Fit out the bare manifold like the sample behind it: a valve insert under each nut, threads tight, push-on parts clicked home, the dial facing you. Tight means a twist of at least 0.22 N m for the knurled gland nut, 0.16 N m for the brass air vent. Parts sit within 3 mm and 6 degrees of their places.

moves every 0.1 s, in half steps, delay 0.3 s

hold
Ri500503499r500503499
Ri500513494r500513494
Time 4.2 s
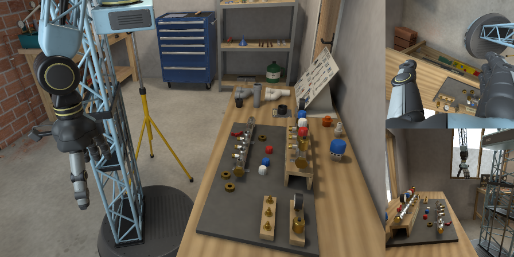C530 R426612390500600500488500599153t500408676i530590678m500590678r470590678e462438423

Ri500520490r500520490
Ri500527483r500527483
Ri500521485r500521485
Ri500514489r500514489
Ri500507494r500507494
hold
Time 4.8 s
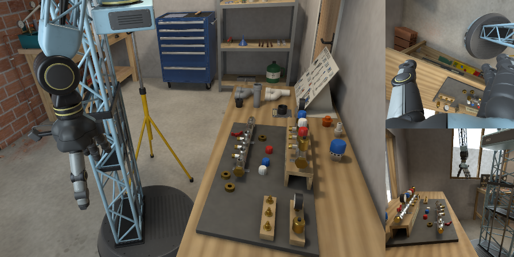C530 R426612390500600500488500599153t500407676i530614665m500590678r470614665e462438423

hold
B495500500
B482500500
B466500500
B452500500
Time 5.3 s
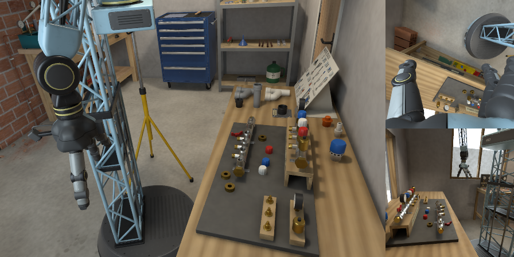C530 R426612390500600500488500599153t500407676i530624657m500590678r470624657e462437423

B446500500
B447500500
B456500500
B471500500
hold
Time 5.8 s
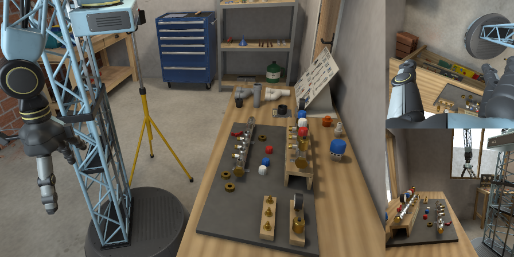C530 R408612388500600500488500599153t500407676i530624657m500590678r470624657e444438420

hold
hold
hold
hold
hold
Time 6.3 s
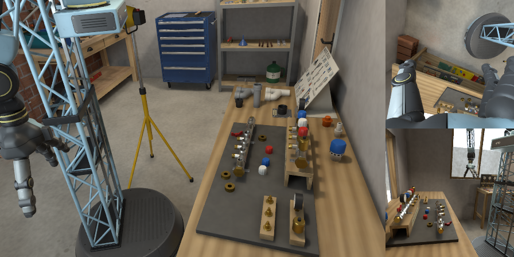C530 R397612386500600500488500599153t500407676i530624657m500590678r470624657e431437419

hold
R515496503500494500500t500502500m500498500
R531494508500486500500t500506500m500494500
R561490514500476500500t500509500m500491500
R589486519500466500500t500510500m500490500
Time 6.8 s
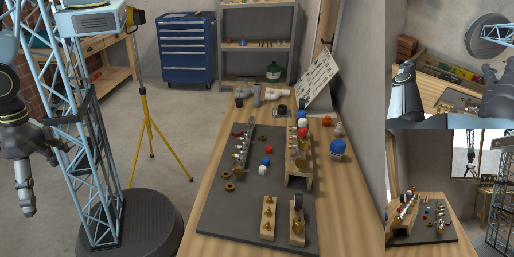C530 R396612386500600500488500599153t500407676i530624657m500590678r470624657e432437419

R611482523500456500500t500510499m500490499
R622478525500450500500t500509499m500490499
R630478528500448500500t500507500m500490500
R630478528500448500500t500506500m500490500
R629478525500448500500t500507500m500490500
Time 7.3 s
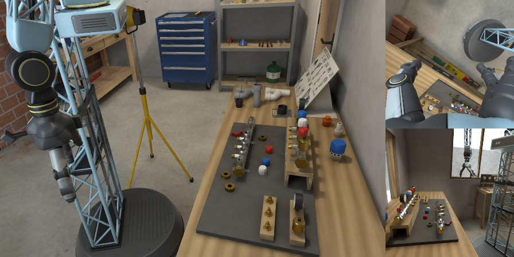C530 R416609390500600500460500592131t500421676i530624657m500575678r470624657e440433424

R628478527500448500500t500507500m500489500
R631478526500450500500t500508499m500489500e569486559
R631478526500450500500t500508499m500489500
R628478527501448498500t500508500m500489500
R630480528501448498500t500508500m500488500
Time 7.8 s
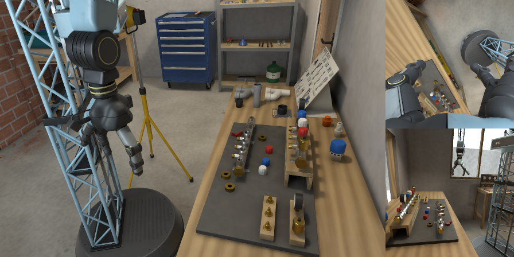C530 R449603397500600500423500564105t500431676i530624657m500559678r470624657e460427438

R629478525500448500500t500509500m500488500
R630478528500448500500t500510500m500488500
R628478527500448500500t500510500m500488500
R628478527501450498500t500509500m500488500
R629478525501450498500t500510500m500488500
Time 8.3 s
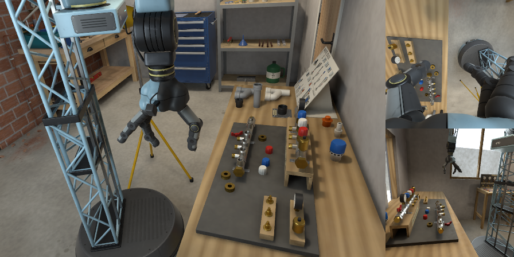C530 R479598403500600500404500528079t500441676i530624657m500544678r470624657e477425454

R629478525500448500500t500511500m500489500
R629480525500448500500t500512500m500495500e532510538
R628478527500448497500t500512500m500496500
R628478524500450497500t500512500
R624478526501452498500t500512500
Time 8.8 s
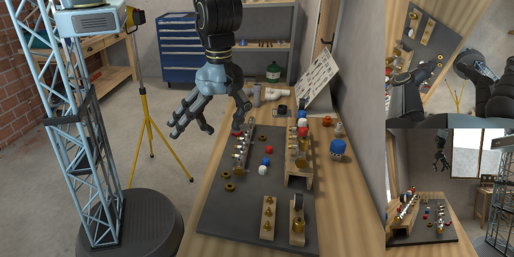C530 R515592410499600500403499478045t500457676i530624657m500525678r470624657e489427469

R609482523500458500500t500503499m500495498
R586486517500466500500t500512496i500495504m500480492r500495504
R558490512500476497500t500502500i500501500m500501500r500501500
R536494508500484497500t500503501
R519498504t500499501i500502498m500506503r500502498
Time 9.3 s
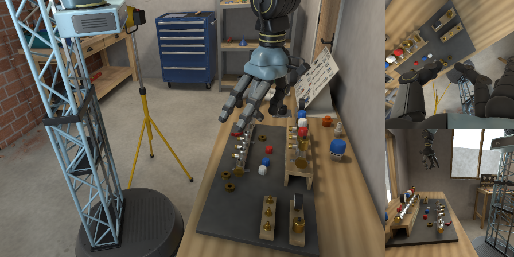C530 R546587416499600500420499440026t500471676i530624657m500519677r470624657e497431476

R510498503500496500500t500510497i500495504m500486495r500495504
Rt500501500i500501500m500502501r500501500
Rt500500501
R498500499
Rm500505501
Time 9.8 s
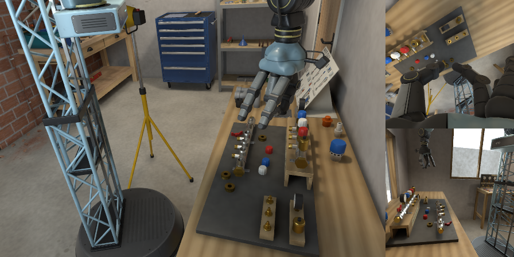C530 R553586417500600500427500432017t500476675i530623658m500515676r470623658e499434478

hold
hold
hold
R500506500e498506496
R500516500e498516496
R500528500e498526499
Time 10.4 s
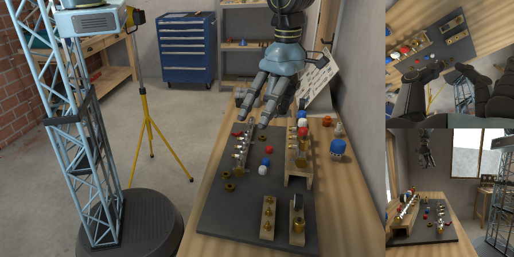C530 R553586417500600500427500432023t500476676i530625657m500522678r470625657e499434477

R499534502e500534500
R499542502e500540500
R500548500e501546498
R500554500e502550497
R502548501e501546498
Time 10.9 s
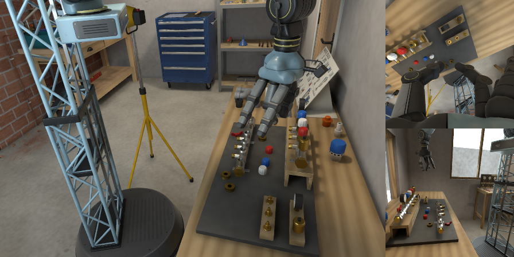C530 R553592417500600500427500432023t500476676i530625657m500522678r470625657e499438477

R502542501e500542500
R500538500e499540502
R500542500e500542500
R500542500e500542500
R500542500e500542500
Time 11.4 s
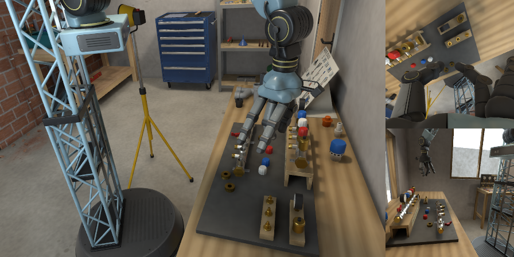C530 R553603417500600500427500432023t500476676i530625657m500522678r470625657e499450476

R499542502e499542502
R499544502e500544500
R500542500e500542500
R500542500e500542500
R500540500e499542502
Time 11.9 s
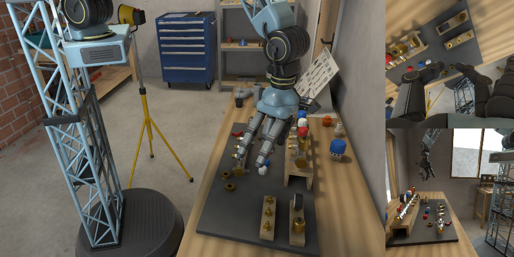C530 R553615417500600500427500432023t500476676i530625657m500522678r470625657e499461476

R500544500e500544500
R500542500e500542500
R500542500e500542500
R500542500e500542500
R500542500e500542500
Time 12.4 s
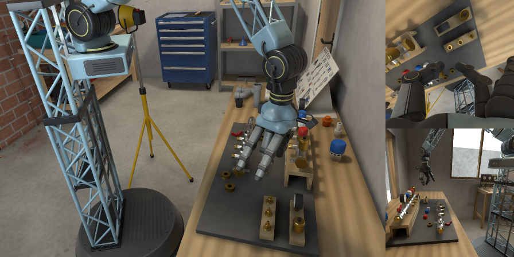C530 R553626417500600500427500432023t500476676i530625657m500522678r470625657e499472476

R500540500e499540502
R500540500e499542502
R499544502e500544500
R499544502e500544500
R500544500e500544500
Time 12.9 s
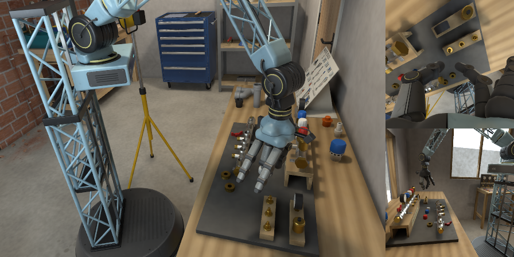C530 R553636417500600500427500432023t500476676i530625657m500522678r470625657e500483476

R500542500e500542500
R500540500e500540500
R500538500e498540499
R500540500e497542500
R500538500e496542502
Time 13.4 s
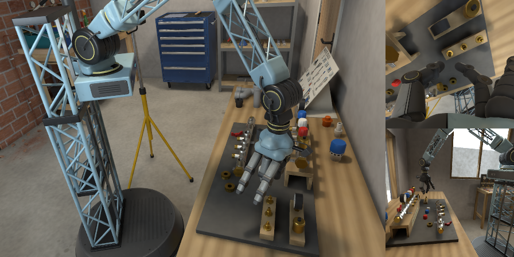C530 R553648417500600500427500432023t500476676i530625657m500522678r470625657e500494476

R500532500e498536503
R500522500e498524503
R499512502e499512502
Re500506500
hold
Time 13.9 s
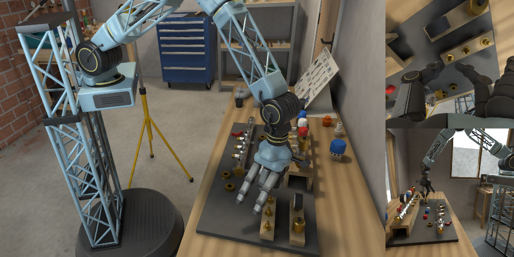C530 R553657417500600500427500432023t500476676i530625657m500522678r470625657e499504477

hold
R498512499
R497522498
R496532499
R498534499
R499532502
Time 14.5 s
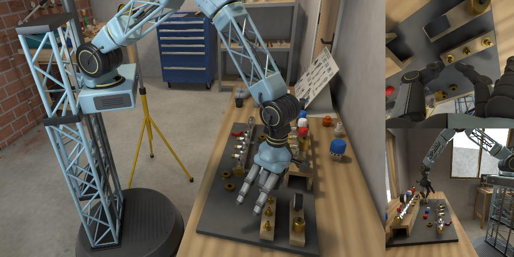C530 R553658417500600500427500432023t500476676i530625657m500522678r470625657e499506477

R500528500
R500516500
hold
hold
hold
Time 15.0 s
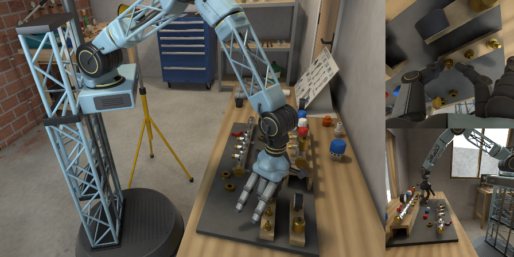C530 R552666417500600500427500432023t500476676i530625657m500522678r470625657e501511475

Rt500503500m500496500
R500502500t500505500m500495500
Rm500495500
Rt500505500m500495500
Rt500505500m500495500
Rt500505500m500495500
Rt500501499m500497499r500500501
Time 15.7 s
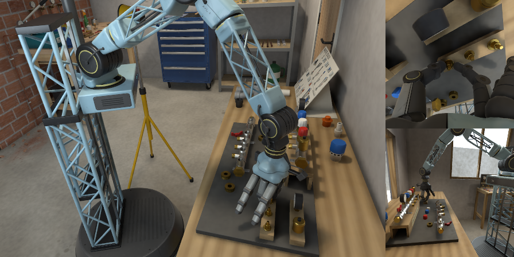C530 R552667417500600500427500432017t500479676i530625657m500519678r470625657e501512474

Rt500504498i500496503m500493497r500496503
Rt500507497i500493506m500489495r500493506
R500498500i500493506m500489495r500490508
R500486500t500508497i500492506m500488495r500493506
R500472503i500492506r500495503
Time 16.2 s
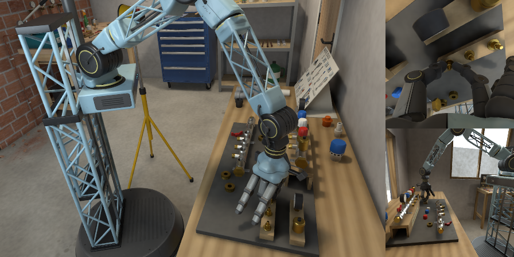C530 R553667417500600500427500432010t500482676i530622659m500515678r470622660e501512474

R499456512500492500500i500492505r500497502
R499448526500482500500i500492505r500497502
R498446555500460500500i500492505r500494504
R497450584500438500500i500492505r500496503
R496454610499420502500i500492505
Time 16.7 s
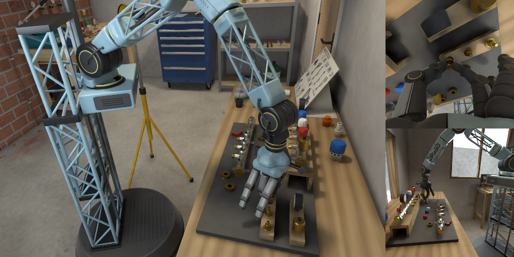C530 R552661418500600500429500429009t500482676i530610668m500514678r470609669e500508476

R495458621499412502500i500491504
R495464629499408502500i500493503r500502498
R495468629499406502500
R495470631500406500500
R495472631500406500500i500499501r500496502e466458527
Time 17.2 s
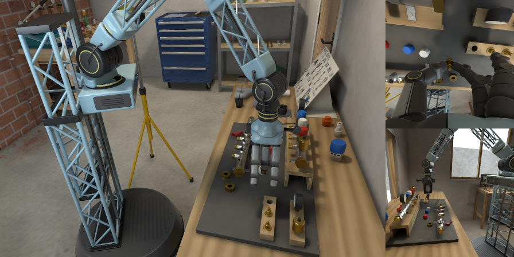C530 R552649443500600498484499401009t500482676i530598675m500514678r470605672e492493486

R494476630500406500500r500493504e471464524
R494480630500406500500e475470524
R494486630500406500500r500495503e481476523
R494490626500408500500
R495498607500422500500
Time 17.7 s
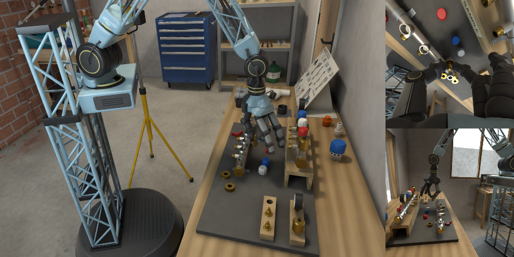C530 R550642476502600498563497422009t500482676i530595676m500514678r470602673e484480495

R496504585502438501500
R497510557502460501500
R500512532503476500500
R500510514501490498500
R499508504
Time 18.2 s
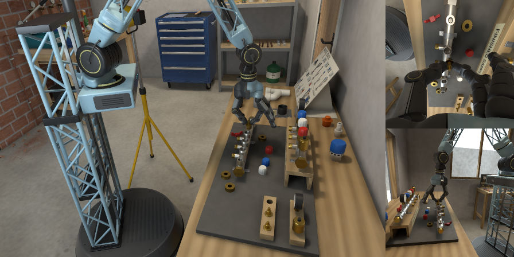C530 R549641502504600499597496477009t500482676i530595676m500514678r470599675e481477501

R499504502
hold
R498500499502500501500
hold
R500500500500500500500
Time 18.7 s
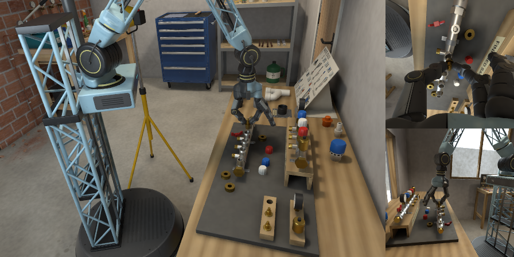C530 R549644507504600499599496488009t500482676i530595676m500514678r470599675e483478502

hold
hold
R500508500
R502516501
R502522501
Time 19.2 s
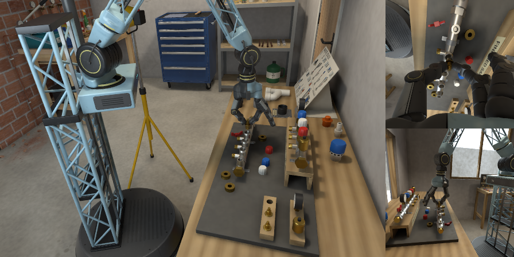C530 R549644507504600500599496488009t500482676i530595676m500514678r470599675e483478501

R500524500
R498524499
R500524500
R502522501
R502520501
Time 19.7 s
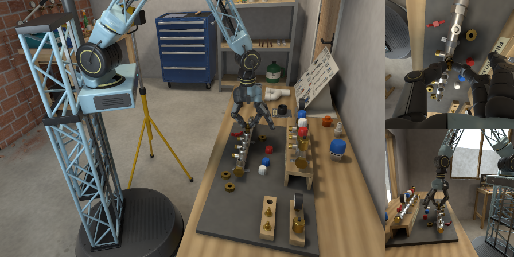C530 R549648507504600500599496488009t500482676i530595676m500514678r470599675e486480502

R500512500
hold
hold
hold
Rt500504499m500494498
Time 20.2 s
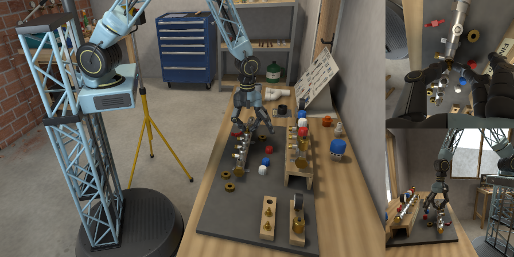C530 R549653507504600500599496488009t500482676i530595676m500514678r470599675e489483502

R500498500t500501500m500499500
Rt500499500m500501500
R500496500
R500484500t500499499m500501499
R500470500500498500500t500499500
R502458501500486500500t500495500i500502499m500505500r500502499
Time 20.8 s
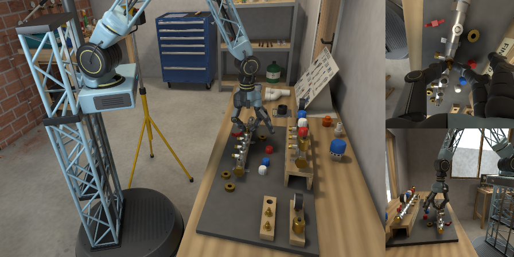C530 R549653507504600500599496488011t500481676i530595676m500516679r470599675e489483502

R508456506500470503500t500491500i500515492m500509500r500514492
R529460518500442503500t500489500i500519489m500511500r500515491
R550470533500418503500t500488500i500522486m500512500r500512492
R566492545498406503500t500491500i500516489m500510500r500507495
R573518549498408503500i500510492r500505496e549558469
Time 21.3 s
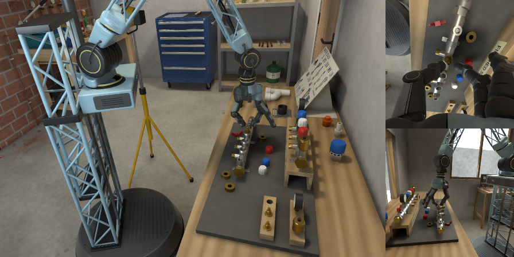C530 R549645507504600500600496498021t500477676i530599674m500520678r470603673e484479500

R564554545498416503500i500504496r500512490
R550580533499426502500i500504497
R531586522500442500500i500505496
R517578514501458498500i500503497
R505556506501474498500i500501499
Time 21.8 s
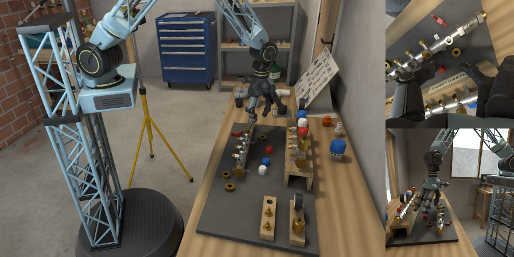C530 R565646517500600500574500567045t500465676i530621660m500533678r470616664e493490493

R500536503500486497500i500501499
R500518500498494499500
R498510499
R500504497500500500500
hold
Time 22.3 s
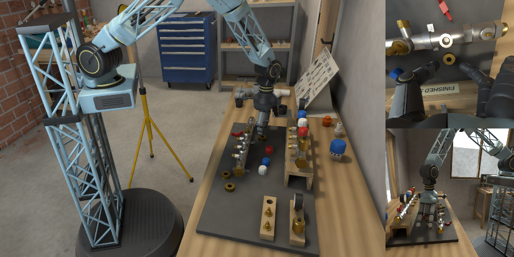C530 R569663521500600500547500588046t500465676i530623659m500534678r470624658e503504491

hold
hold
R500510500
R500520500
R500530500
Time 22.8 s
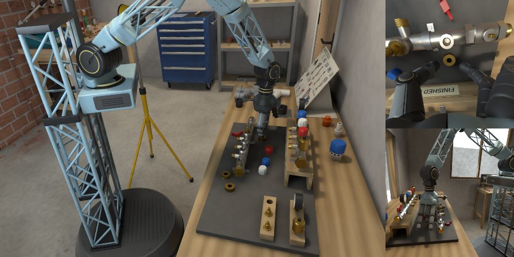C530 R569664521500600500546500589046t500465676i530623658m500534678r470624658e504505491

R502532501
R500528500
R500522500
R500514500
R500508500
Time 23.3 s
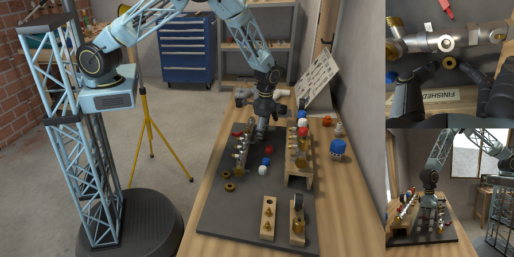C530 R569670520500600500546500589046t500465676i530623658m500534678r470624658e506508492

hold
hold
Rt500503500i500501499m500497500
Rt500505500m500496500
hold
Rt500505500m500496500
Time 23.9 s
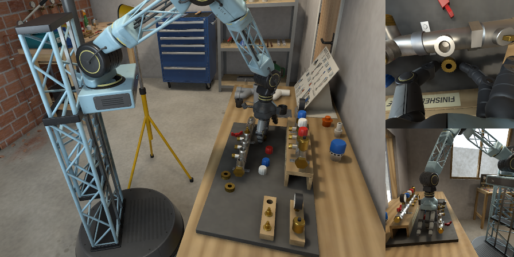C530 R569673521500600500546500589046t500465676i530623658m500534678r470624658e508510492

Rt500505500m500496500
hold
Rt500505500m500496500
Rt500501500m500496500
Rt500503499m500497499r500500499
